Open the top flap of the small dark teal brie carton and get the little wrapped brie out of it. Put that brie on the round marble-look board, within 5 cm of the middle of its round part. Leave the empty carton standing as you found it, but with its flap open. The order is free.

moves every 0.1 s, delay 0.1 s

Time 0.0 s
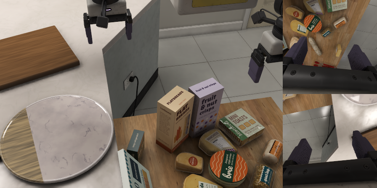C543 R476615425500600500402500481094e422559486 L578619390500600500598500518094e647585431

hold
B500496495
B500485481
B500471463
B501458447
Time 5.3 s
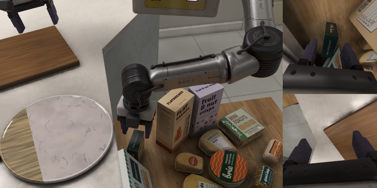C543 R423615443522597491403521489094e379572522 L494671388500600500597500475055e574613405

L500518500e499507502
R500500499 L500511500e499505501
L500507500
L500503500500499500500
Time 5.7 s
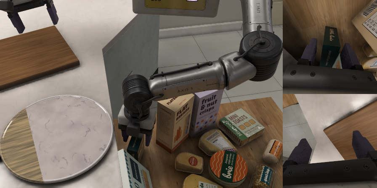C543 R423616443522597491403521489094e379573522 L494678388500600500597500475055e573617406

hold
hold
R500500500500500500497 L500500500500500500497
hold
hold
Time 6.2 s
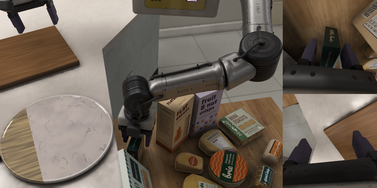C543 R423615443522597491403521489094e379573522 L494679388500600500597500476055e573617406

L500500500500500500497
R500500500500500500497
L500499500500500500497
hold
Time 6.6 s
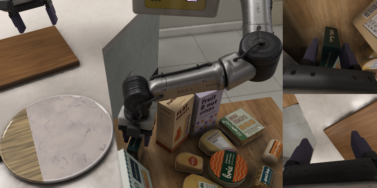C543 R423615443522597491403521489088e379573522 L494679388500600500597500476047e573617406

L500500500500500500497
hold
L500500500500500500497
hold
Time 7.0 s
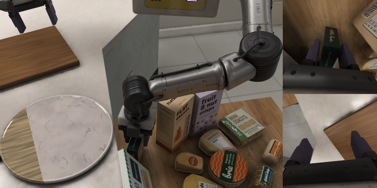C543 R423615443522597491403521489088e379573522 L494679388500600500597500476041e573617406

L500500500500500500497
hold
L500500500500500500497
hold
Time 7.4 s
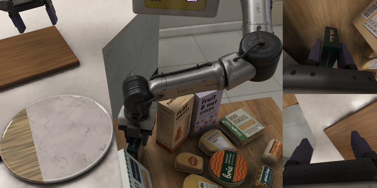C543 R423615443522597491403521489088e379573522 L494679388500600500597500476035e573617406

L500500500500500500497
hold
L500500500500500500497
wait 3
R501500499498498499500 L500497500
R503500496496497498500 L500492500
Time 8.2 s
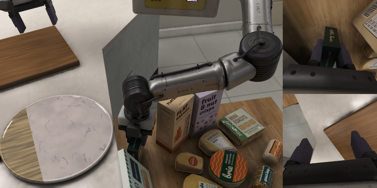C543 R423615443522597491403521489088e379573522 L494679388500600500597500476032e573617406

R506500493493495496500 L500482500
R508501491491494495500 L500473499
R509501489489492494500 L500462499
R510501487488491493500 L500456500
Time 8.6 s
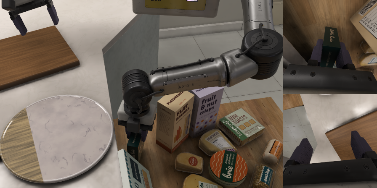C543 R426616440529594482406525479088e378578522 L494670388500600500597500476032e574612405

R511500486487491492500 L498452501500500501500e502472496
R511500486486491492500 L497454502501500503500e504474497
R511500487486491492500 L494458505502501506500
R511501488487491492500 L490466508504502509500
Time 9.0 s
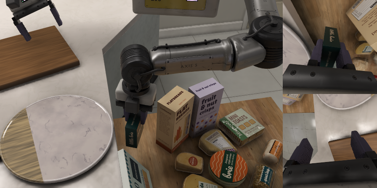C543 R430616435540587471412529463088e378580523 L494653389498600500597502476032e575603404

R511501488487491492500 L486472511505502513500
R511500487487491492500 L483477513506502515500
R511500487487491492500 L482480514507502516500
R511500488487490492500 L482480515507503517500
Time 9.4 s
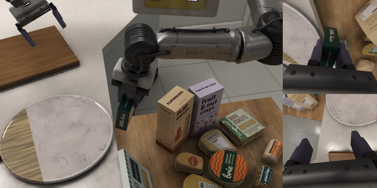C543 R434616429554575462421530446088e377583522 L489641393481598508595520474032e577602404

R511500488486490492500 L482480515507502517500
R511499488487491492500 L482479515506502517500
R511500488487491492500 L482478515506502517500
R511500488487491492500 L483478514507503517500e501510501
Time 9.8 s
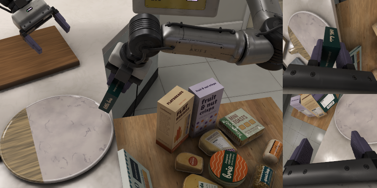C543 R439616424568560457433526431088e376588520 L481632399459589518586545475032e579606404

R511500489486491492500 L483479514507503516500
R511499489486491492500 L483479514507502516500
R510499489487491492500 L483478515506502517500
R510500489488491492500 L484479514506502516500
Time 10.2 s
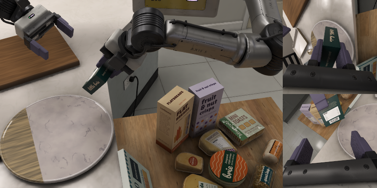C543 R443616419579543457445518418088e376595515 L474623405440575528572566477032e579611404

R513501489489491493500 L486481512506502514500
R516502489490493495500 L489485509504502511500
R521504489493496496500 L494491505502501507500
R524505489496498498500 L497495503502500504500
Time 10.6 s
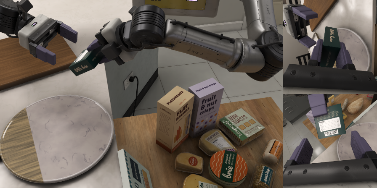C543 R449616415588528461457508410088e376605508 L468615411428559536556580481032e577617406

R525506489498499499500 L499498501501500502500
R523506490
R517505493
R511503495
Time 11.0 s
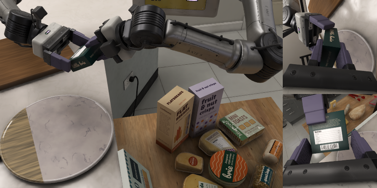C543 R459619410589525462460506409088e378614499 L467614411426556537553583482032e577618406

R505502498
hold
hold
hold
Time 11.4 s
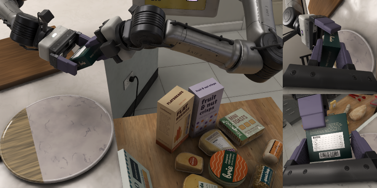C543 R462620409589525462459506409088e379616497 L467614411426556537553583482032e577618406

R500499500500500500497
hold
hold
R500500500500500500497
hold
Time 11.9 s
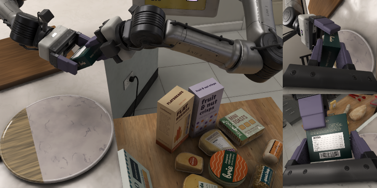C543 R462619409589525462459506409085e379616497 L467614411426556537553583482032e577618406

R500500500500500500497
hold
R500500500500500500497
hold
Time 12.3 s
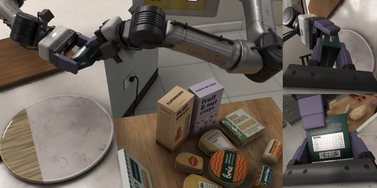C543 R462619409589525462459506409080e379616497 L467614411426556537553583482032e577618406

R499500499500500500497
hold
R500500500500500500497
R500500500 L500499501
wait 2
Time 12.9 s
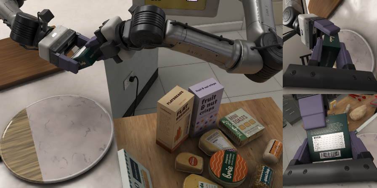C543 R462619409589525462460506409076e379616497 L467614411425556536553583482032e577618406

L500500500500500500540
R500500499500500500497 L500500501500500500540
L500500501500501500540
L500499501500501500540
R500500500 L500500500500500500540
L500500499500500500540
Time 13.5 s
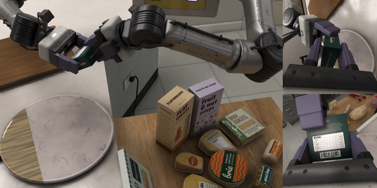C543 R462620409589525462460506409076e379616496 L467614412426556537553583482045e577618406

L500501499501500500540
L500500500
R500499500500500500497 L500500500500500500500
hold
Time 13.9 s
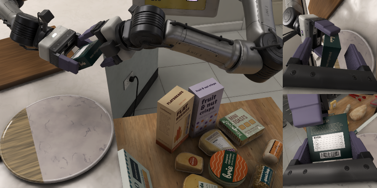C543 R462620409589525462460506409076e379616497 L467614411426556537553583483081e577618406

R500500500
hold
L501500497
L502500492500500501500
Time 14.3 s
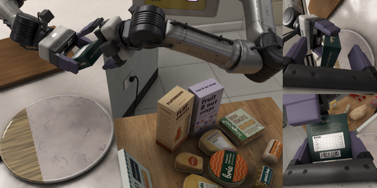C543 R462620409589525462460506409076e379616497 L467614411426556537553583482094e577618406

L502500487
L502500486500500501500
L501500489508494497500
L501500494524483489500e503493498
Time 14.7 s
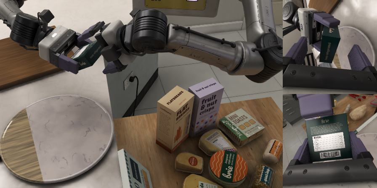C543 R462620409589525462460506409076e379616497 L468614406425555537553583483094e577618406

L500500499536474483500
L500500500540470481500
L500499500541470481500
L500500500541470481500
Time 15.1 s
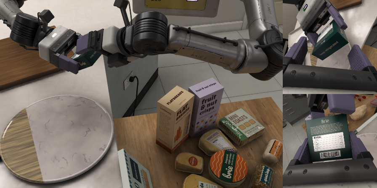C543 R462620409589525462460506409076e379616497 L468614406425555537566561544094e578615405

L500500500541470481500e504487497
L500500500541470481500
L500500499533477485500
L500500500517488492500
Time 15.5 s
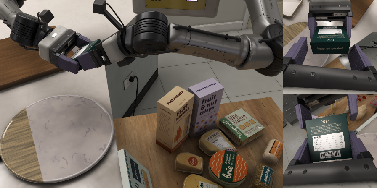C543 R462620409589525462460506409076e379616497 L468614406424555536546504589094e580611404

hold
hold
hold
L500500500500500500497
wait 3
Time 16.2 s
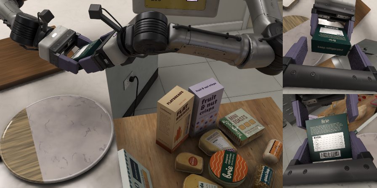C543 R462620409589525462460506409076e379616497 L468614406424555536540495591094e580610404

hold
L500500500500500500497
hold
L500500500500500500497
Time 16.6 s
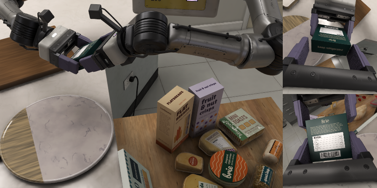C543 R462620409589525462460506409076e379616497 L468614406424555536540495591088e580610404

hold
L500500500500500500497
hold
L500500500500500500497
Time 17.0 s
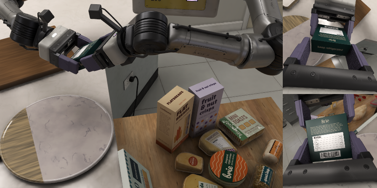C543 R462620409589525462460506409076e379616497 L468614406424555536540495591082e580610404

hold
L500500499500500500497
hold
L500500499500500500497
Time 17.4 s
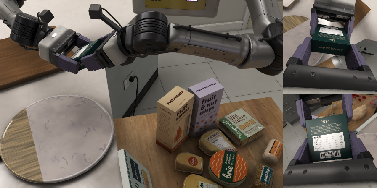C543 R462620409589525462459506409076e379616497 L468614406425555536540495591077e580610404

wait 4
L500499500500500500496
L500499500500500500509
L501499499500500501500
L502500499500500502500
L504499497501500504500
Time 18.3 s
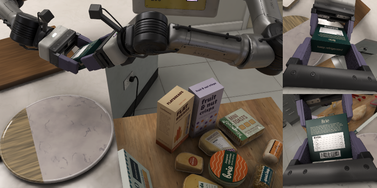C543 R462620409589525462459506409076e379616497 L468614406424554537541495591077e580610404

L507498496502500506500
L508496495502499505500
L508495496
L506492496500500501500
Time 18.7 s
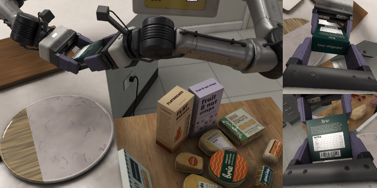C543 R462620409589525462459506409076e379616496 L470613405421548537540495591077e583614405

L505489496
L504486497
L502485498
L499484499
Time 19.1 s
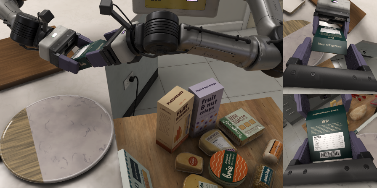C543 R462620409589525462459506409076e379616496 L472609404421548538541496591077e584612404

L495484500
L492485501
L491487503
L489490504
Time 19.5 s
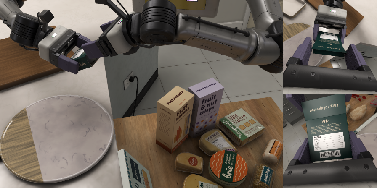C543 R462620409589525462459506409076e379616496 L470602404421548538541495591077e582608404

L488492504
L489495504
L492497503
R500500500 L496498501
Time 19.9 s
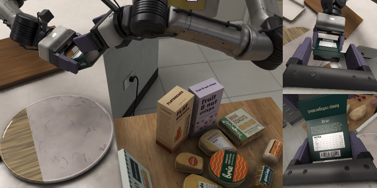C543 R462619409589525462459506409076e379616497 L465600406421548538541495591077e577605404

hold
L499499500
hold
L500499500500500501510
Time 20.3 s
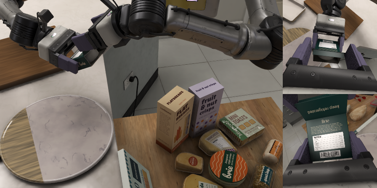C543 R462619409589524462460506409076e379616497 L464600406421548538541495591077e576605404

L500499500
hold
hold
L501501499
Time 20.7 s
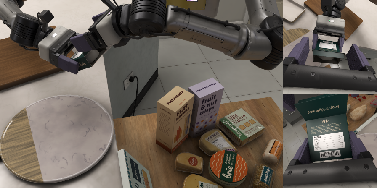C543 R462620409589525462460506409076e379616497 L464599406421548538541495591087e576605404

L505502498
L511504496
L518507493
R499501499501500501500 L524509490501500501500
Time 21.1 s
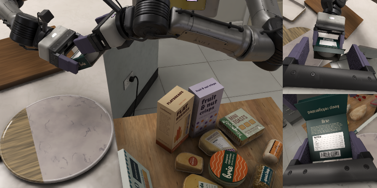C543 R462620409589525462460506409076e379616497 L467600405420547538541496591087e578606404

R495505496502500504500 L523508490e522508501
R491510492503500507500 L518506492
R486515487504500511500 L510503496
R483520484505500515500 L503502498
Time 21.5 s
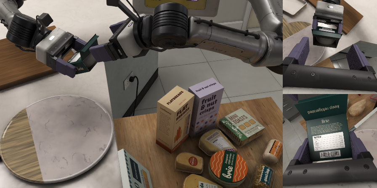C543 R459623407587532463459506409076e379615495 L476603401420546538541495591087e587609404

R480522482506500517500
R479523482507499518500
R478523482507499518500
R479523482507500518500
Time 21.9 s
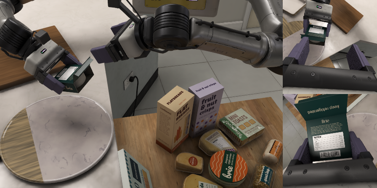C543 R451632399577556468459504409076e381616489 L476603401420546538541495591087e587610404

R479522482506500518500e506498479
R478522482506500518500e507498478
R478522482507500518500e508499478
R478522482507500518500
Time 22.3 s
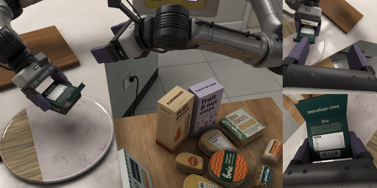C543 R441642392559576475458503409076e383616480 L476603401420546538541495591087e587610404

R480520483507499517500
R483518484507499517500
R489511487506500518500
R495504490506500518500
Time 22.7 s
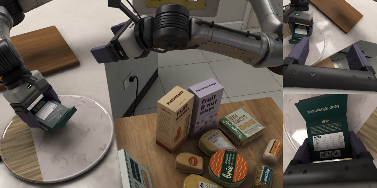C543 R434650385538591485459502409076e387616470 L476603401420546538541495591087e587610404

R501497494507500517500
R505492496508500517500
R507490497507500517500
R506490497507500516500
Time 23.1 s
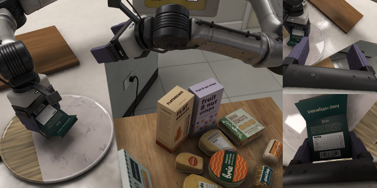C543 R434648383514599495458501409076e393613460 L476603401420546538541495591087e587610404

R504493498505500511500
R501495500503500506500
R495498503500500499500
R490500505497500493500
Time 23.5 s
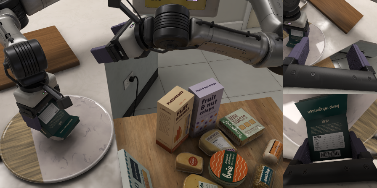C543 R435646382502600501458501409076e396610454 L476603401420546538541495591087e587610404

R485503506495500488500
R484504507494500486500
R484506507493500485500
R484507507493500485500
